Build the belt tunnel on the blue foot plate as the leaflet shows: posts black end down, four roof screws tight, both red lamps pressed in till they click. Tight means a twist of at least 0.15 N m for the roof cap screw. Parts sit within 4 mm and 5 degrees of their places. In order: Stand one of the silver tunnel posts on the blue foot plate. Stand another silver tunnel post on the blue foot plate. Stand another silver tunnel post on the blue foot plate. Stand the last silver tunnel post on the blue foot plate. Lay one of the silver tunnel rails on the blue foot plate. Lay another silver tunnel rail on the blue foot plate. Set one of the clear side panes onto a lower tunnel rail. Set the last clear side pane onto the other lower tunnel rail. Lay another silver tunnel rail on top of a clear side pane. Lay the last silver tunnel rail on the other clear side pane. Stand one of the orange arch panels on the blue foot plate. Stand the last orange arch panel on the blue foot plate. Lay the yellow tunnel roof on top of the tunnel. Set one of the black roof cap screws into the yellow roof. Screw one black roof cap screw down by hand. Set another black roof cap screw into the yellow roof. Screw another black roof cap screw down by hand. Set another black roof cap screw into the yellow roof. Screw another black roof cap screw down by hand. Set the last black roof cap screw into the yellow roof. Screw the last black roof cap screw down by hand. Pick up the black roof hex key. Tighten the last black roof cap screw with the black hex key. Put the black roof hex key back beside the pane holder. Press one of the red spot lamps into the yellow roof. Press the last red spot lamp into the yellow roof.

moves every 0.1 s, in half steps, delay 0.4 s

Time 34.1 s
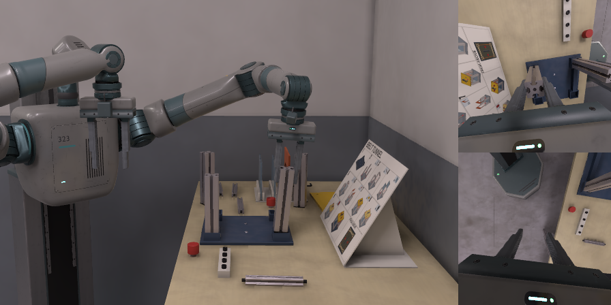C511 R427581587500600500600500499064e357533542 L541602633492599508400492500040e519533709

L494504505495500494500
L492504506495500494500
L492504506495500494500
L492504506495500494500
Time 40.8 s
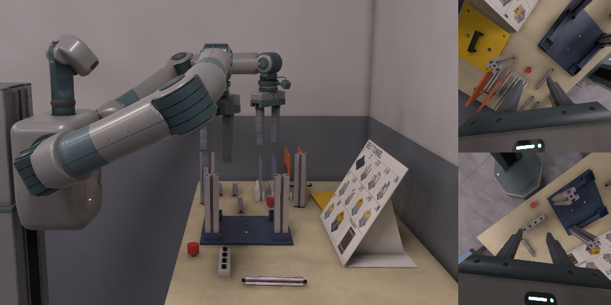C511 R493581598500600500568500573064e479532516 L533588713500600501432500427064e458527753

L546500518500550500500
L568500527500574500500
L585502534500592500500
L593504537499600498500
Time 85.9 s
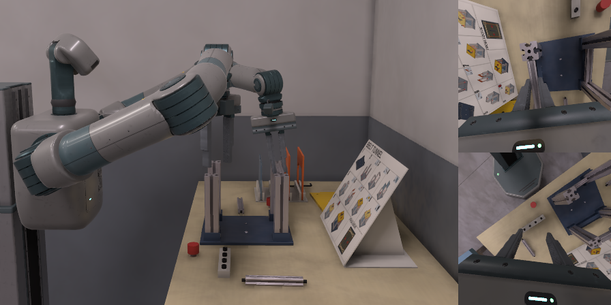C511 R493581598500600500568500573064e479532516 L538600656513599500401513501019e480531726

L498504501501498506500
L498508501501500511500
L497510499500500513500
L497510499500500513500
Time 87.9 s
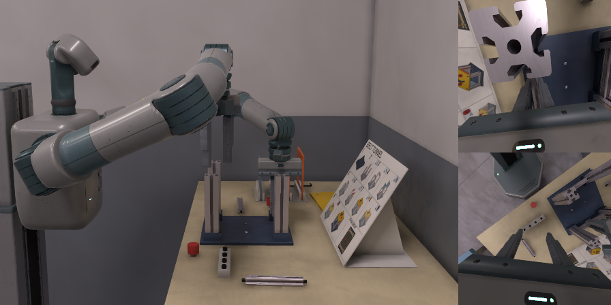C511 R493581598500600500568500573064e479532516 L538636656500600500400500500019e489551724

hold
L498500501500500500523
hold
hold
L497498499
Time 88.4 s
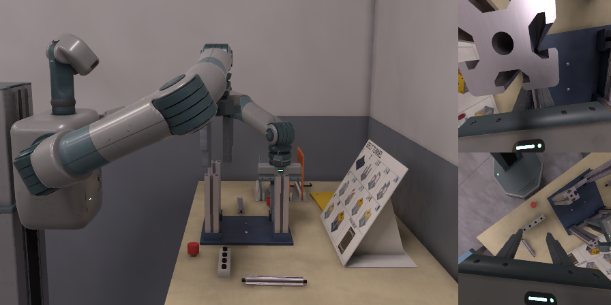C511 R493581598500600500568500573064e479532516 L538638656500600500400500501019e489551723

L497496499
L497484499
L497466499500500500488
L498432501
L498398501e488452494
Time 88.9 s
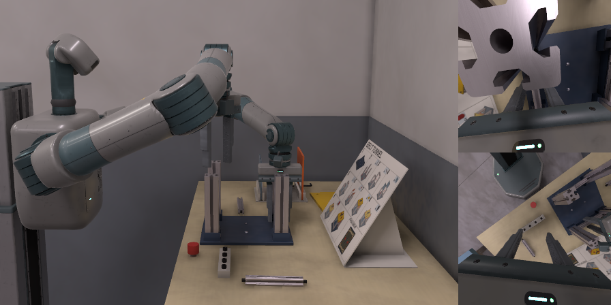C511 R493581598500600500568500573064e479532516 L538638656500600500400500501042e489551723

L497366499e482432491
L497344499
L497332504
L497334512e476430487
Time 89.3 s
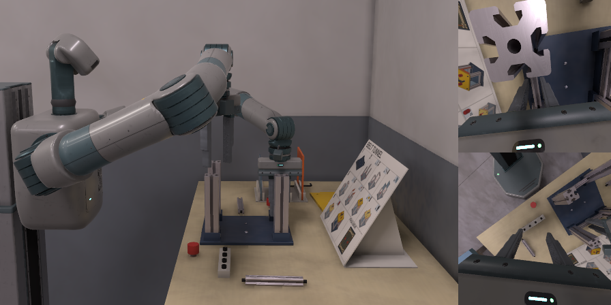C511 R493581598500600500568500573064e479532516 L538629656500600500400500501030e488547724

L499354538e470440503
L500384569e467456525
L502430610e462484558
L502468641e460506579
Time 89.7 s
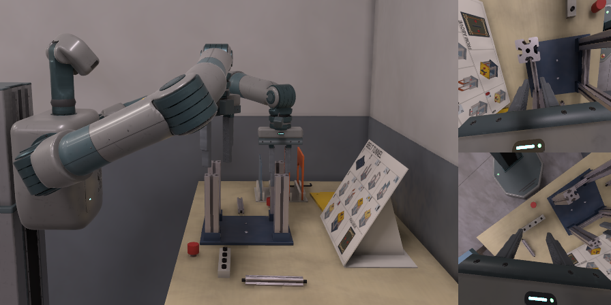C511 R493581597500600500568500573064e479532516 L538603657500600500400500501030e484534723

L503500663e458524592
L504514669e456532592
L504520669e456536588
L504520669e457536581
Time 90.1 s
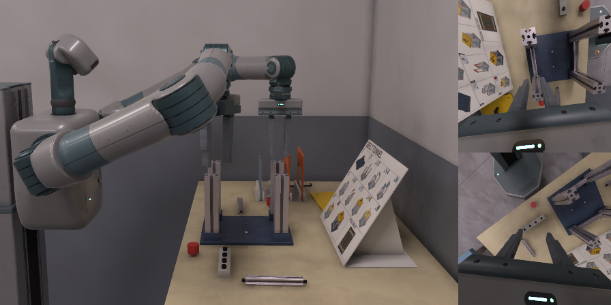C511 R493581597500600500568500573064e479532516 L539589672500600499400500501030e477529731

L504520669e457534572
L504522669e458536565
L504522669e461536557
L503522667e466536550
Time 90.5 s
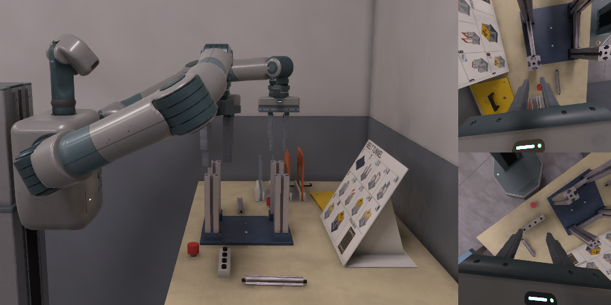C511 R493581598500600500568500573064e479532516 L540592700500600499400500501030e469534746

L501522668e469530542
L502524666
L502532652
L503538630
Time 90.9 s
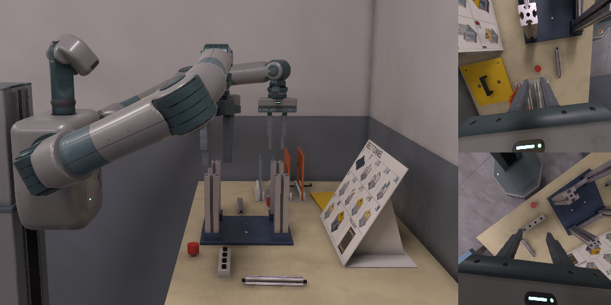C511 R493581598500600500568500573064e479532516 L541595728500600499400500501030e461540757

L501542590
L500538551
L500524522
hold
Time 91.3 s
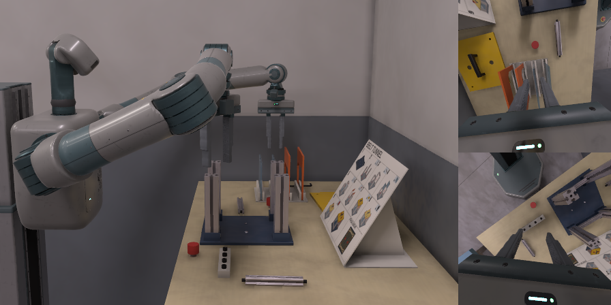C511 R493581598500600500568500573064e479532516 L542601754500600499400500501030e458546763

hold
hold
hold
hold
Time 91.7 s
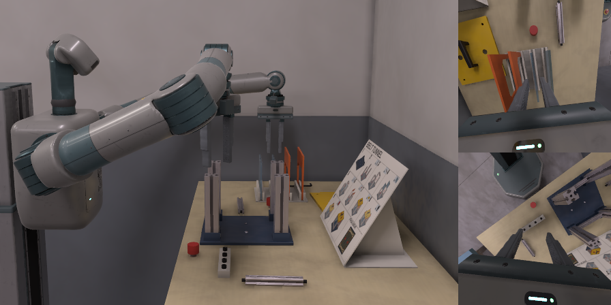C511 R493581598500600500568500573064e479532516 L542606761500600499400500501030e457549764

L497498495
hold
L497496495
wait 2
L496504497
L496512497502502499500
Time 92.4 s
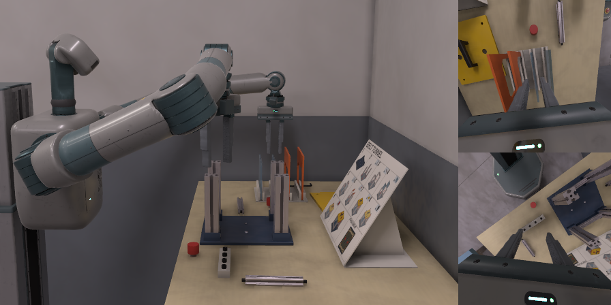C511 R493581598500600500568500573064e479532516 L542606760500600500400500501030e457549764

L496530500e501506502
L496544500e502514504
L496554500
L497556499
L497546499
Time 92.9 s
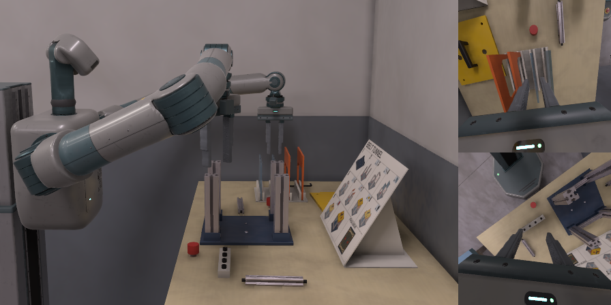C511 R493581598500600500568500573064e479532516 L542608760500600500400500501030e457550765

L499530498
L496516497
hold
hold
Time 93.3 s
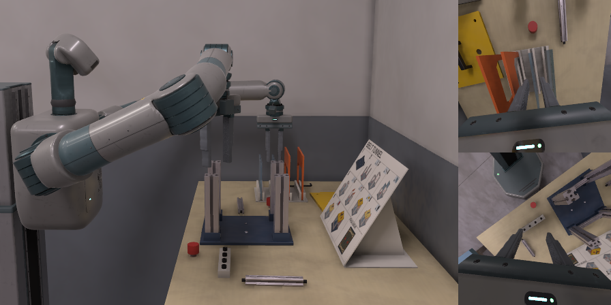C511 R493581598500600500568500573064e479532516 L542617761500600500400500501030e456553766

L499496498500500500470
L499496498
hold
hold
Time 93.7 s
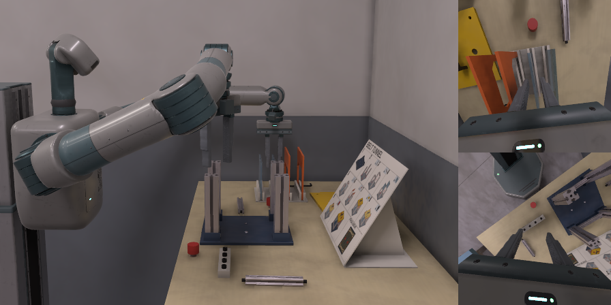C511 R493581598500600500568500573064e479532516 L542620761500600500400500501030e456554767

hold
hold
L496484497
L496464497
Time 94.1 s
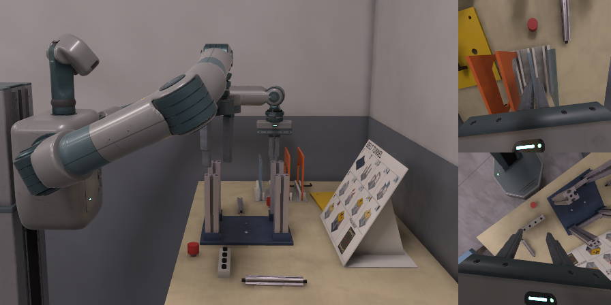C511 R493581598500600500568500573064e479532516 L542620761500600500400500501005e456554766

L499430498
L498400496e510458480
L498370486e513444472
L497350470e516432464
L495346444e519428456
L494352419
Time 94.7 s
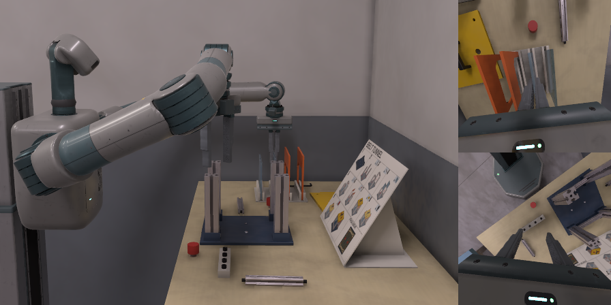C511 R493581598500600500568500573064e479532516 L542611761500600500400500501005e456551765

L494372390500500500500
L492390368
L491414353498500501500e527448445
L491432342e529452441
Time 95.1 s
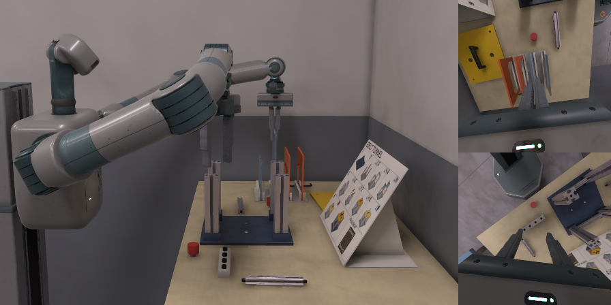C511 R493581598500600500568500573064e479532516 L541588753500600500400500501005e458539760

L492450335e530458439
L491462329e535466434
L490468327497500499500e538468431
L490470327e540468423
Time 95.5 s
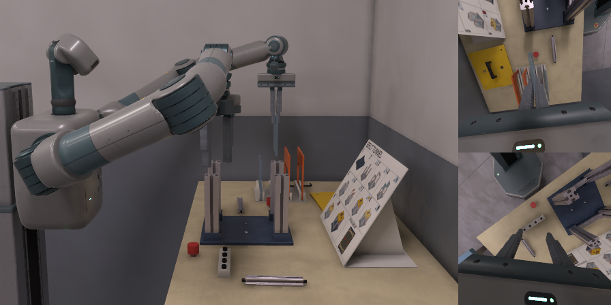C511 R493581598500600500568500573064e479532516 L541572731500600500400500501005e462530752

L490472327e541470416
L490474327496500502500e542470408
L490480327e543474401
L492486331e540478399
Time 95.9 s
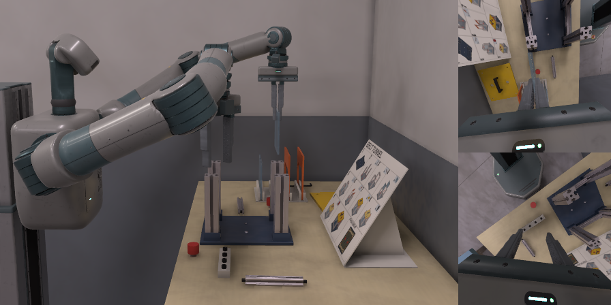C511 R493581598500600500568500573064e479532516 L540567703500600499400500501005e467524741

L492500351497500499500e538488408
L493514375e531498427
L494526419e524508457
L495532458e518514482
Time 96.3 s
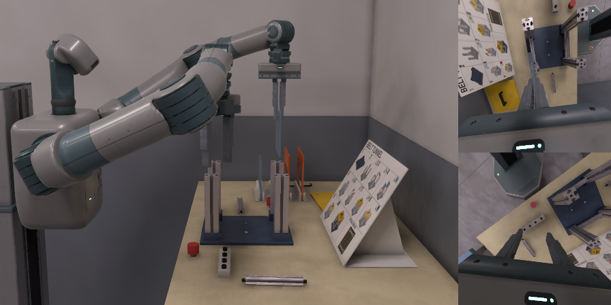C511 R493581598500600500568500573064e479532516 L539563675500600498400500501005e473519726

L496524487e512514497
Le506510499
hold
hold
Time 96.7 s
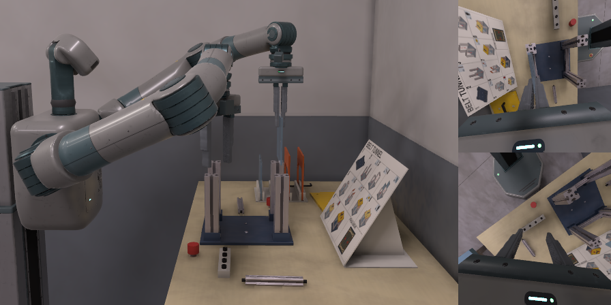C511 R493581597500600500568500573064e479532516 L538567658500600498400500501005e477519717

hold
hold
L498498501
hold
L499500503
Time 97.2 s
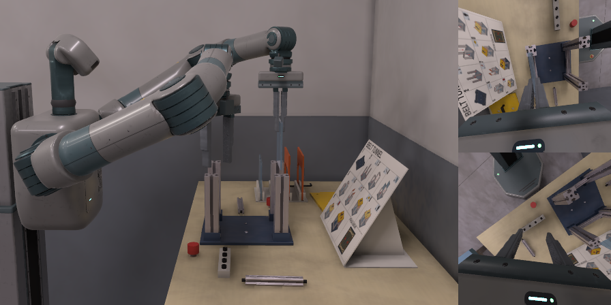C511 R493581598500600500568500573064e479532516 L538569658500600497400500501005e477519718

hold
hold
L496498502
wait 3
L498498501
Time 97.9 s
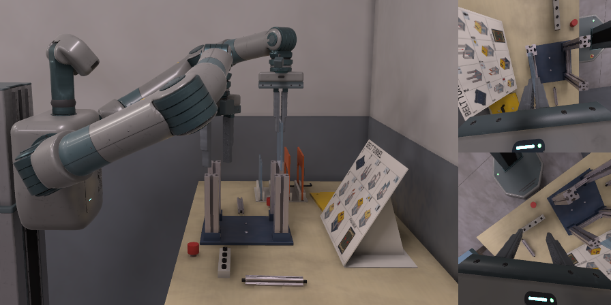C511 R493581598500600500568500573064e479532516 L538569658500600497400500501005e477520718

L498500501
L498504501500498500500
L498508501
L499510503
L498508505
L496506506
L497506504
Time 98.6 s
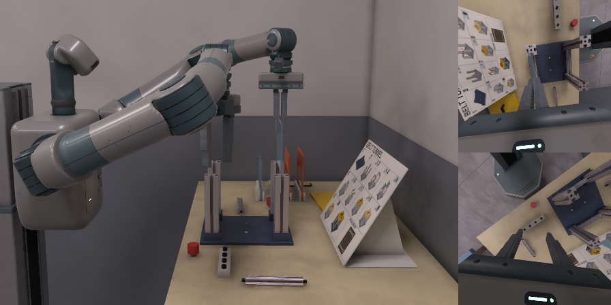C511 R493581598500600500568500573064e479532516 L538570659500600497400500501005e477520718

L497508499503500501500
L498510496
L498508496504500500500
hold
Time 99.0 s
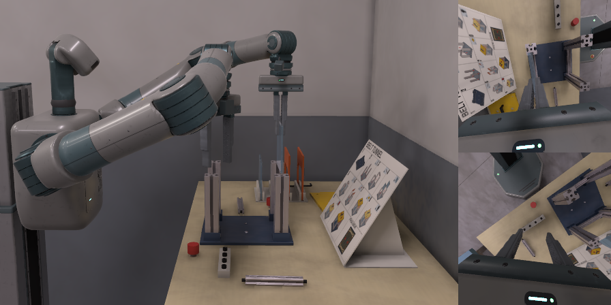C511 R493581598500600500568500573064e479532516 L538572659500600497400500500005e478521719

hold
L496498500
hold
hold
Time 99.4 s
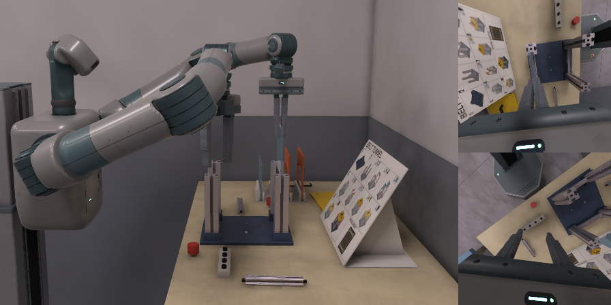C511 R493581597500600500568500573064e479532516 L538574659500600499400500500005e478522718

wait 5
L496508497
L496522497503500501500
L496544497
L496562497e513524505
L497584499e515534513
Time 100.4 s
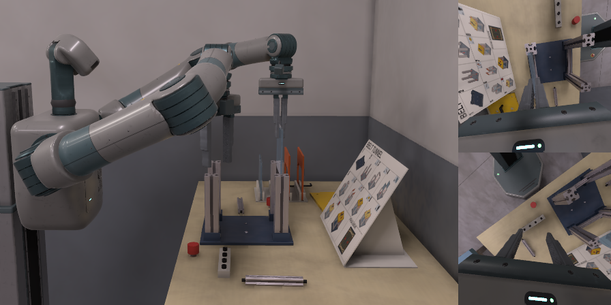C511 R493581598500600500568500573064e479532516 L538574659500600499400500500005e478522719

L498598501e517542516
L498608501e519550517
L498608501e520552515
L497594499e518546509
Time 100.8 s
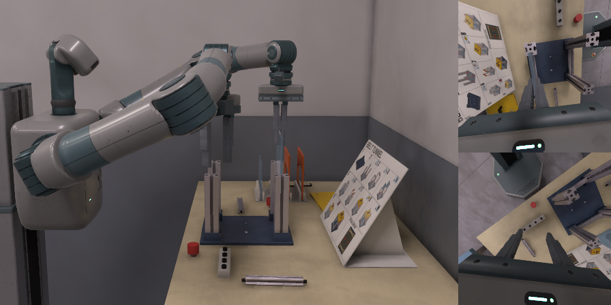C511 R493581598500600500568500573064e479532516 L538582658500600500400500501005e480525720

L496574500
L496552500
L496534500
L498518501
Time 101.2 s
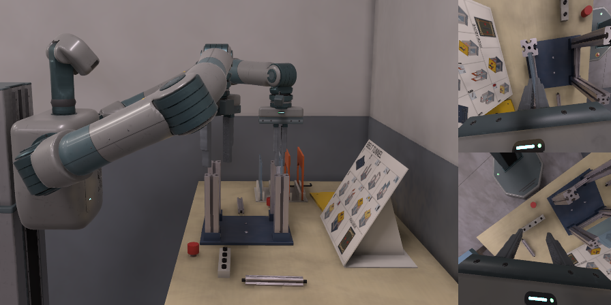C511 R493581598500600500568500573064e479532516 L538597658499600500400499500005e482531722

hold
L497500499
hold
hold
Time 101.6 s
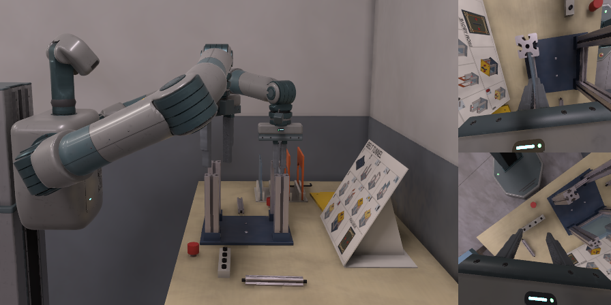C511 R493581598500600500568500573064e479532516 L538609658500600500400500500005e484536724

hold
L498498501500500500525
hold
hold
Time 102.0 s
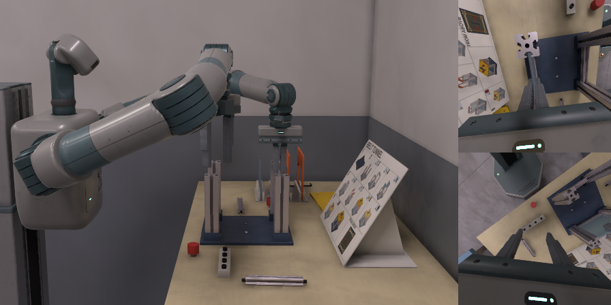C511 R493581598500600500568500573064e479532516 L538609658500600500400500500005e484537724

hold
L497492499
L497478499
L497452499
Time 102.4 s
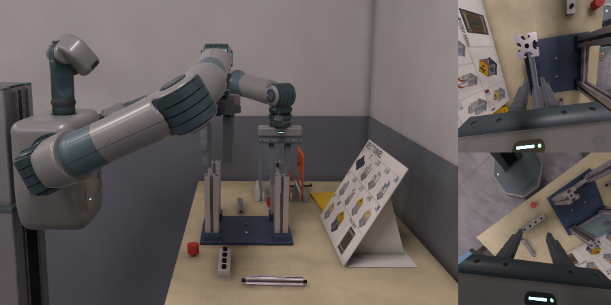C511 R493581598500600500568500573064e479532516 L538609658500600500400500501030e484537724

L498420501e489466487
L496404515e482458495
L494402543
L490420580
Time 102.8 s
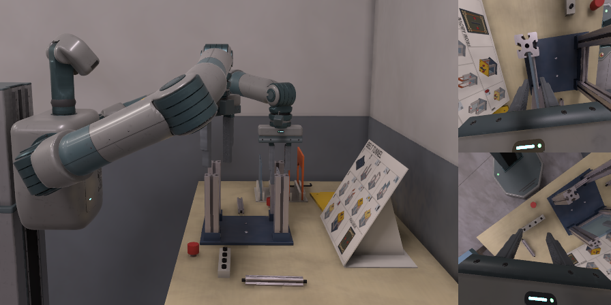C511 R493581598500600500568500573064e479532516 L538608658500600500400500500030e484535724

L488446621e456492575
L486472651e449508593
L484492665e443520603
L483506668e440530602
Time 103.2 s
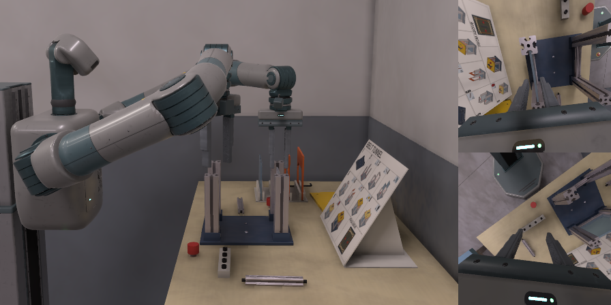C511 R493581597500600500568500573064e479532516 L538593662500600500400500501030e479529726

L483516668e440536598
L483522668e440540591
L483524668e440538582
L482526666502500499500e441540575
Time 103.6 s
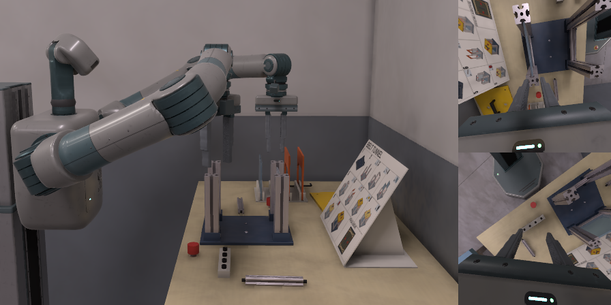C511 R493581598500600500568500573064e479532516 L536589686500600500400500500030e470531743

L482524666e444540567
L482528666e447540561
L484532665e450538553
L484536656
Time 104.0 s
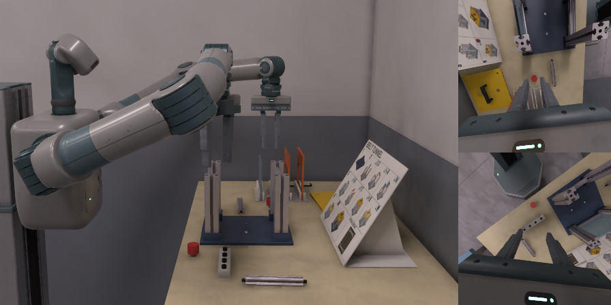C511 R493581598500600500568500573064e479532516 L534592714500600499400500501030e459537758

L485540640
L489540610502502499500
L491538573
L495528540
